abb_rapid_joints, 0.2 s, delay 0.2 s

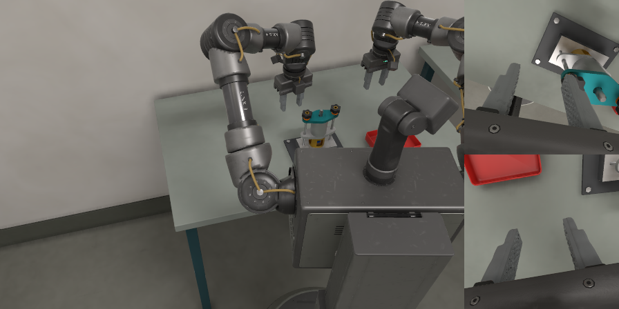R joints 123 6 -125 72 -71 40 131, 608 -139 235, 0 0 -100, -36 93 0, 48. L joints 131 17 -121 104 -63 34 -160, 505 149 235, 0 0 -100, 42 -91 0, 48. Torso joints 683. Base. Camera -553 280 1172, 67 4 -74, 3 -100 -4
T_ROB_R: MoveAbsJ [123.0,6.4,-125.0,72.3,-70.9,40.2,131.2], vmax, fine, tool0;
T_ROB_R: g_MoveTo 48.3;
T_ROB_L: MoveAbsJ [130.9,16.6,-121.1,104.2,-63.3,33.5,-160.2], vmax, fine, tool0;
T_ROB_L: g_MoveTo 48.4;
Set_torso [682.8];
Set_base [0.0,0.0,0.0];

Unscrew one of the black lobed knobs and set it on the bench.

T_ROB_R: MoveAbsJ [123.0,6.3,-125.0,72.2,-70.9,40.2,131.2], vmax, fine, tool0;
T_ROB_L: MoveAbsJ [131.0,16.8,-121.1,104.5,-63.3,33.4,-160.1], vmax, fine, tool0;
Set_base [-0.4,0.0,-4.8];
